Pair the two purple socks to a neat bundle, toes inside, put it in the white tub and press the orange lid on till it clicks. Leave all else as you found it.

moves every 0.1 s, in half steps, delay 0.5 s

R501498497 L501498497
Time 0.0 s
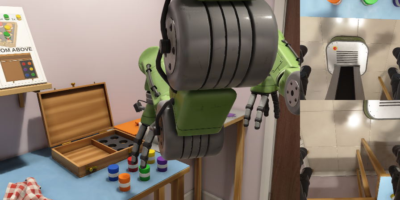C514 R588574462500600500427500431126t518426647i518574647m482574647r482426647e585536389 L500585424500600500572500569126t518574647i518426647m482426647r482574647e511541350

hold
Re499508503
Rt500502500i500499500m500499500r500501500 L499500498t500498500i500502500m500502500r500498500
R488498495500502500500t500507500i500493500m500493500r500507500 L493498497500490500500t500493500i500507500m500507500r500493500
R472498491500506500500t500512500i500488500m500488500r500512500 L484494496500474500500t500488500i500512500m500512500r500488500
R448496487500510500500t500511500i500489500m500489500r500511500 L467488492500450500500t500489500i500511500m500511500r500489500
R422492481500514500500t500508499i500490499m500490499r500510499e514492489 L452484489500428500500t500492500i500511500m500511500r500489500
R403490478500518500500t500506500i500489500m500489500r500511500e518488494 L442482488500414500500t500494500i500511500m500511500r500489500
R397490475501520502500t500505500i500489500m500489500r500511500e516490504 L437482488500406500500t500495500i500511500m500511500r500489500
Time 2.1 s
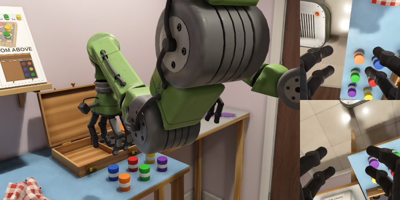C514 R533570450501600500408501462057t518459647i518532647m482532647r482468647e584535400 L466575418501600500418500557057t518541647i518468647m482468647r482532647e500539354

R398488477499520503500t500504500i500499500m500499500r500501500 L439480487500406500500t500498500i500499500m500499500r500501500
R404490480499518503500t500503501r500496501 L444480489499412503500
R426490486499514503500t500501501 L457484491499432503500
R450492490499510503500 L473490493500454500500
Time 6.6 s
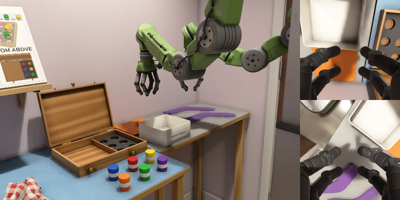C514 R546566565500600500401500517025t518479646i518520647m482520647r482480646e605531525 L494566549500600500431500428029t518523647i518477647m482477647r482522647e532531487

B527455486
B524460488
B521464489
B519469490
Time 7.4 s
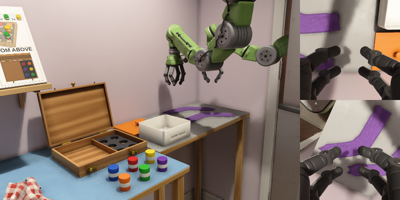C514 R582566615500600500403500526025t518479646i518520647m482520647r482480646e637531569 L529566604500600500424500434029t518523647i518477647m482477647r482522647e561531539

B503495499
hold
hold
hold
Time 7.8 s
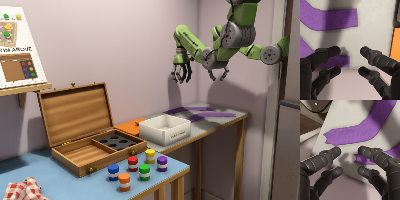C514 R592566627500600500404500528025t518479646i518520647m482520647r482480646e646531580 L539566618500600500423500436029t518523647i518477647m482477647r482522647e569531551

hold
L503498501
hold
hold
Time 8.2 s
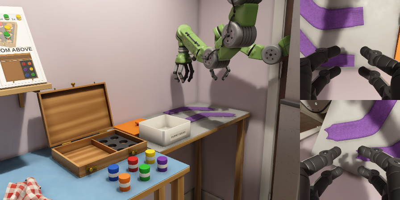C514 R594566630500600500404500529025t518479646i518520647m482520647r482480646e649531582 L542566621500600500423500437029t518523647i518477647m482477647r482522647e571531555

hold
hold
R501500497 L501500497
R502510499e499512503 L502510499e499512503
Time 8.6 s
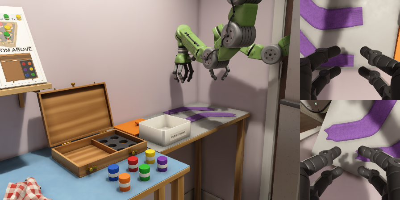C514 R594566630500600500404500529025t518479646i518520647m482520647r482480646e648531583 L541566620500600500423500437029t518523647i518477647m482477647r482522647e571531555

R502526499e499528503 L502526499e499528503
R502542499e499542503 L502542499e499542503
R502552499e498550501 L502552499e498550501
R502554499e500552500 L502552499e498552501
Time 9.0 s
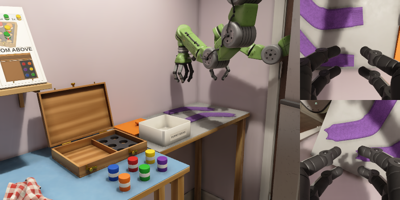C514 R594566630500600500404500529025t518479646i518520647m482520647r482480646e649531582 L541566620500600500423500437029t518523647i518477647m482477647r482522647e571531555

R502550499e498550501 L502548499e499550503
R502544499e499546503 L502544499e499546503
R503542498e498544501 L502542496e498544501
R503540498e498544501 L502540496e498542501
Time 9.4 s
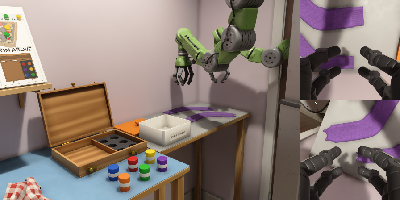C514 R594571630500600500404500529025t518479646i518520647m482520647r482480646e648536583 L541571620500600500423500437029t518523647i518477647m482477647r482522647e571536555

R502536499e497540502 L502536499e499540503
R502524499e496530505 L502524499e498530504
Re497512502 L502508499
R501500497e498502504 Le499502503
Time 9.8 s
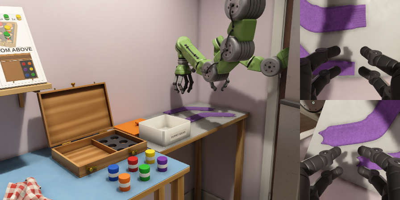C514 R594582630500600500404500529025t518479646i518520647m482520647r482480646e649547582 L541582620500600500423500437029t518523647i518477647m482477647r482522647e571547555

hold
hold
hold
R498502513 L493502509
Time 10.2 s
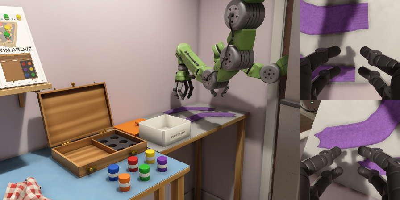C514 R594590630500600500404500529025t518479646i518520647m482520647r482480646e648555583 L541590620500600500423500437029t518523647i518477647m482477647r482522647e571555555

R493508527e486494520 L482506520501500502500
R485514549e480484533 L464514538504500502500e479492531
R478520569e473480544 L452522552504500502500e485490518
R474528581 L444528563505500504500
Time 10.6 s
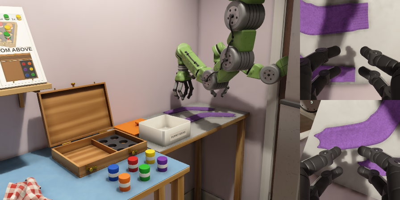C514 R594590630500600500404500529025t518479646i518520647m482520647r482480646e648555583 L541590620500600500423500437029t518523647i518477647m482477647r482522647e571555555

R475538583 L443536564
R477544572 L449544556504500502500
R484550556 L462550541
R491542536 L476542526
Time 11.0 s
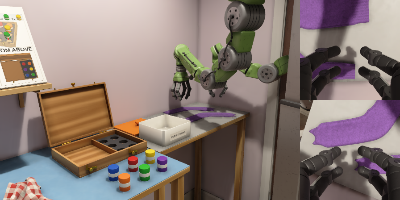C514 R592592635501600500404501529025t518479646i518520647m482520647r482480646e646554586 L537592625499600501422500437029t518523647i518477647m482477647r482522647e568555558

R495530519 L488528514
R500514507 L496514505
R503504501
L501500497
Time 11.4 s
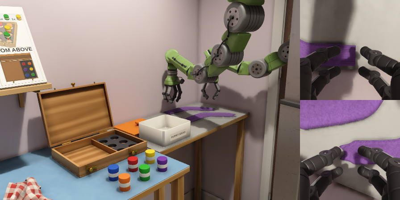C514 R586600652501600499404501529025t518479646i518520647m482520647r482480646e639549597 L525600638498600502422500437029t518523647i518477647m482477647r482522647e562549568

hold
R503500498
R503510498 L503510498
R503522498 L503522498
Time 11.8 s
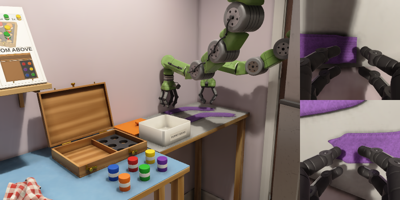C514 R584607658501600500404501529025t518479646i518520647m482520647r482480646e637547601 L522607642498600503422500437029t518523647i518477647m482477647r482522647e559546572

R505534497 L505534497
R505540497 L503538498
R505538497 L502538496
R502530496 L501528497
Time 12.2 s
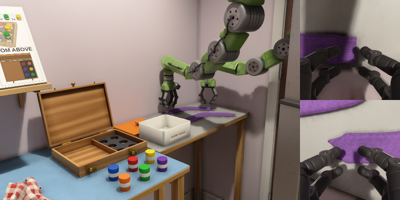C514 R585607658500600500404500529025t518479646i518520647m482520647r482480646e637547601 L521607642497600503422500437029t518523647i518477647m482477647r482522647e559546571

R502522496 L502520496
R502512499 L502512496
R503512498 L502514496
Rt500502499i500497499m500497499r500503499
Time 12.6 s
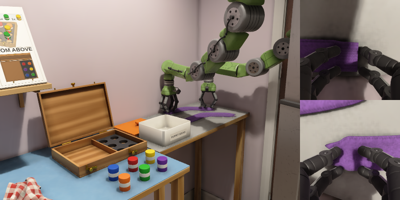C514 R585615658500600500404500529025t518479646i518520647m482520647r482480646e637548601 L522615642498600503422500437029t518523647i518477647m482477647r482522647e559547571

Rt500505499i500492498m500491498r500508498 Li500499501
R503512498t500508498i500488496m500487496r500512496
Ri500490497r500511497 Lt500499500
Ri500495499m500495499r500505499 Li500498502
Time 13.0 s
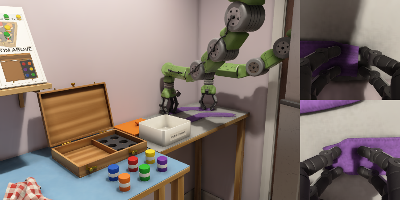C514 R585618658500600501404500529024t518480646i518519646m482519646r482480646e637548601 L522618642497600504422500437029t518523647i518478646m482477647r482522647e559547572

Rt500499501i500500501m500500501r500500501
Rt500498502i500503502m500502502r500498502
Rt500503500i500496499m500495499r500505499 Lt500495500i500503501m500505500r500495500
R501506497t500512496i500483492m500483492r500517492 L504512495
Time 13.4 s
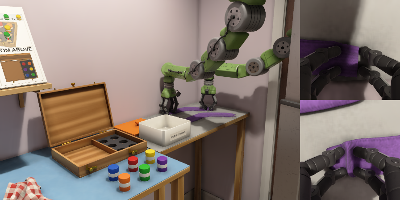C514 R585618658500600500404500529008t518486644i518510643m482510644r482489643e637548601 L522618642498600504422500437029t519523647i518478646m482478647r482522647e559546572

R499506498t500520490i500471483m500471482r500529483 L505512497t500495500i500504501m500505500r500495500
Rt500520490i500472483m500470482r500529482 L505510497t500495500i500504501m500505500r500495500
R499504498 L505510497t500495500i500503501m500505500r500495500
R497504499i500472482r500530482 L505510497t500495500i500504501m500505500r500495500
R497504499t500520489i500471482m500470481 L505510497t500495500m500505500r500495500
R497502499 L505508497t500495500i500503501m500505500r500495500
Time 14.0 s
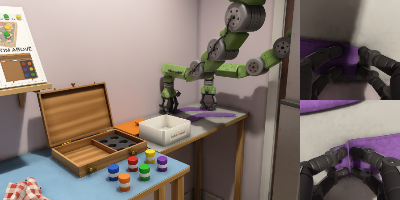C514 R585618658500600500404500529000t518490643i518507643m482508644r482492643e637548601 L522618643498600504422501437023t519520647i518480646m482480647r482519647e559546572

L505508497t500495500i500503501m500505500r500495500
R499502498 L505508497t500495500i500503501m500505500r500494500
R499500498 L505506497t500495500i500503501m500505500r500494500
R499500498 L505506497t500495500i500503501m500506500r500494500
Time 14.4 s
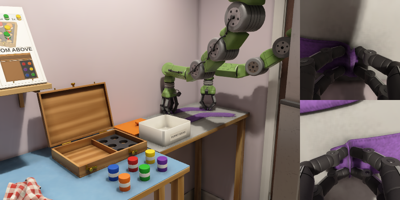C514 R584618658500600500404500529000t518491644i518507643m482507644r482492643e636547602 L523618643498600504422501437013t519514646i518485646m482485647r482514647e559546573

R497500499 L505506497t500494499i500504500m500507499r500493499
L505506497t500497499i500505500m500508499
R499498498 L506506499t500493497i500506497m500509496r500490495
Lt500483491i500521489m500524487r500475486
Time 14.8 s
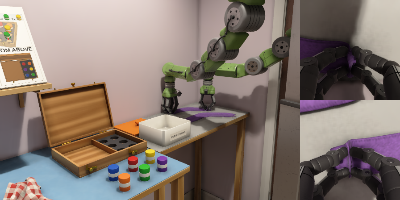C514 R584618658500600500404500529000t518491644i518507643m482508644r482492643e636547602 L523618644498600504422501437003t519508647i518490646m482490647r482508647e559546573

R502496499 L506504494t500473484i500533479m500536476r500462475
R502490496 L507496491t500471482i500537475m500540472r500458470
R503478493 L508482490500498500500
R506464490 L509464488
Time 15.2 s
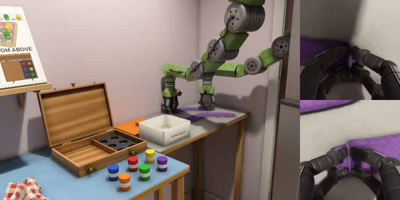C514 R583618658500600500404500529000t518491644i518506644m482508644r482492643e635546602 L524617644497600504422500437001t519507648i518491647m482491648r482508649e560546573

R509448488500498500500 L511448484500498500500
R514438485 L514438480
R513432483500498500500 L516432479497498499500
R515434482500498500500 L518434475
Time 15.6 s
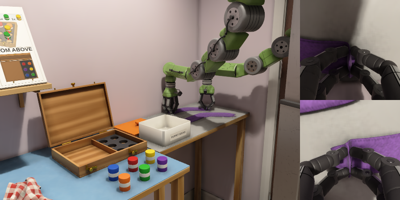C514 R583618658500600500404500529000t518491644i518506644m482508644r482492643e636547602 L524617644497600504422500437000t519506647i518491646m482492648r482507648e560547572

R516444476500496500500 L522442471497498499500
R523456468499496498500 L528456460497496499500
R529470459499494498500 L535470449497494499500
R534484452499492498500 L542484438498492497500
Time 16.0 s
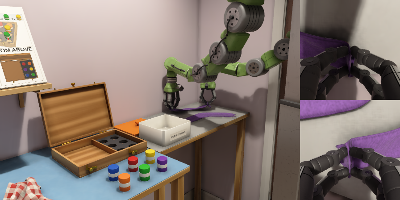C514 R584608656500600500404500528000t518491644i518506644m482508644r482492644e638548600 L526608641497600504423500436000t519506647i518491646m482492648r482507648e562550569

R537496445499492498500 L547494430496492498500
R539502444499492498500 L548500428496492498500
R538502447497492499500 L546502433496492498500
R534502455497494499500 L541502441496494498500
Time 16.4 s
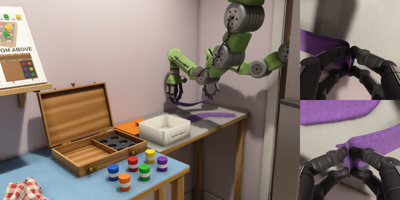C514 R587596651500600501403499526000t518491644i518506644m482508644r482492644e640550596 L530596635498600503425500434000t519506647i518491646m482492648r482507648e565552565

R525502464500496500500 L532502453496496498500
R518502475500496500500e517498481 L523502468e515494470
R510500485 L512502481499498498500
R505500492499500498500 L507500491
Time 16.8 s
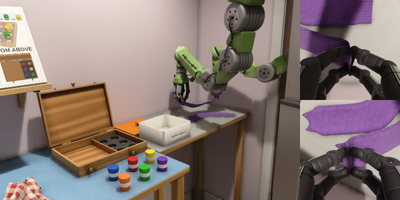C514 R595594641500600501402500520000t518491644i518506644m482508644r482492644e647555588 L540594621499600502428500430000t519506647i518491646m482492648r482507648e571557554

L502502496
hold
hold
R502500499
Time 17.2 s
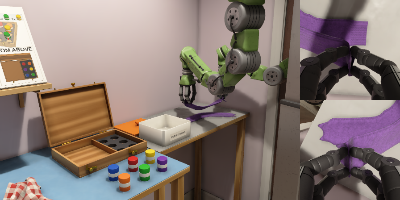C514 R600594633499600501401499517000t518491644i518506644m482508644r482492644e653557581 L547594611500600500431500428000t519506647i518491646m482492648r482507648e576559545

hold
hold
hold
hold
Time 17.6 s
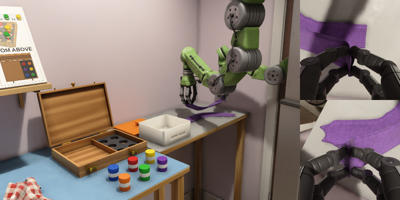C514 R601595632500600500401500517000t518491644i518506644m482508644r482492644e653556581 L547595610500600500431501427000t519506647i518491646m482492648r482507648e576559544

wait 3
R503508493500500504500 L503508493
R504522491501500506500 L506522490503500498500
R505538485502500508500 L506540483504500495500e508518474
R505550481502500511500 L507550480506500494500
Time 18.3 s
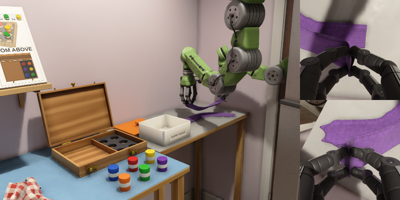C514 R601595632500600500401500517000t518491644i518506644m482508644r482492644e653556581 L547595610500600500431500427000t519506647i518491646m482492648r482507648e576559544

R505558476 L507556477
R504556479 L508556479
R501550483 L506550483
R500544488 L505544488
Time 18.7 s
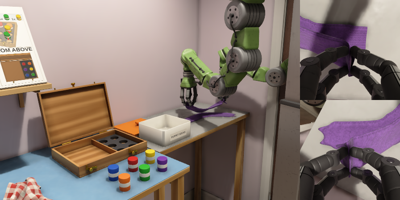C514 R601598631497600501401497517000t518491644i518506644m482508644r482492643e655558580 L548598609501600502431502427000t519506647i518491646m482492648r482507648e576560542

R500532493 L502532492
R500520496 L503520493
R501508497 L502508496
hold
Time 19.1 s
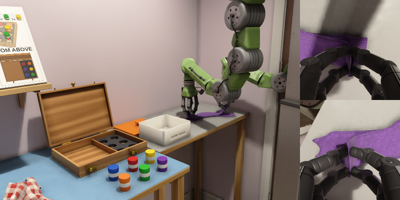C514 R601610627493600501402493517000t518491644i518506644m482508644r482492643e660564575 L549610605504600503431505428000t519506647i518491646m482492648r482507648e579565536

hold
hold
R508498498t500517491i500475485m500473484r500526485 L496498498t500475485i500533479m500536476r500463475
R514498496t500504498i500492495m500490495r500510495 L492496495t500491493i500516491m500518489r500482488
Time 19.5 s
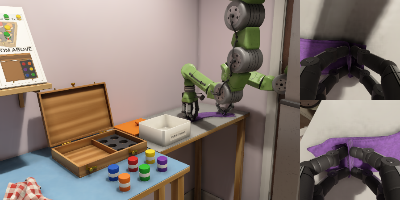C514 R601616626493600501402493517000t518491644i518506644m482508644r482492643e661566573 L549616604504600504431505428000t519506647i518491646m482492648r482507648e580567533

R519498496t500488502i500513502m500511502r500489502 L490496492t500510498i500495499m500494497r500507497
R519496496t500482503i500520503m500519503r500481503 L490496492t500516500i500486501m500485499r500516499
R519496496t500482503i500522503m500522503r500478503 L489496493t500517501i500483502m500483500r500518500
R516498495t500491501i500513502m500513501r500488502 L490496494t500509501i500488501r500513501
R510498497t500498500i500505500m500504500 L495498496t500502500i500496500m500496500r500504500
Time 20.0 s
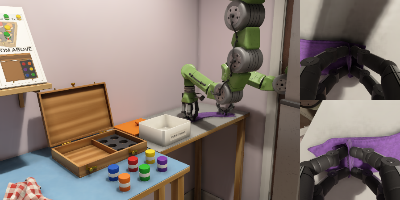C514 R602616626493600501402493517000t518491644i518506644m482508644r482492644e661566573 L549616603504600504431505428000t519506647i518491646m482492648r482507648e580567533

hold
Rr500501500
hold
hold
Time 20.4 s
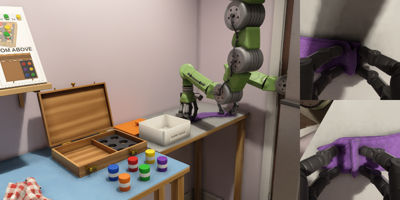C514 R606616625493600501402493517036t518473647i518525646m482526647r482474646e664567571 L546616602504600504431505428028t519523647i518479647m482479646r482522646e580567533

R502504499 L502504499
R502510499 L502510499
R502514499 L502512499
R502512499 L502512499
Ri500499500 Lm500500501
Lm500500501
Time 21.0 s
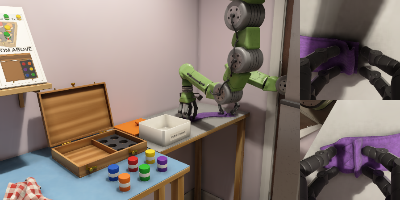C514 R606616625493600501402493517039t518473647i518528646m482527646r482473647e664567571 L546616602504600504431505428030t519523647i518477646m482477646r482524646e579567533

L499504498
hold
Rt500502500i500498500m500497500r500502500 Lt500498500i500502500m500502500r500498500
R499506498t500504500i500496500m500495500r500504500 L502504499t500495500i500504500m500504500r500496500
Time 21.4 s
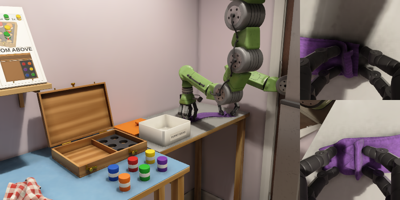C514 R606617625493600501402493517039t519473646i518528646m482527646r482474646e664567571 L546618602503600504431505428030t519523646i518477646m482477646r482523646e580567532

R497506499t500504500 L503504501
R496506500t500504500i500496500m500495500r500503500 L503504501t500495500i500504500m500504500r500496500
R496506498t500504501i500496501m500495500r500503501 Lt500495500i500504500m500504500r500496500
R496506498t500504501i500496501m500495500r500503501 L502504499t500495500r500496500
R496506498t500504500i500496500m500495500r500503501 L503504501t500495500i500504500m500504500r500496500
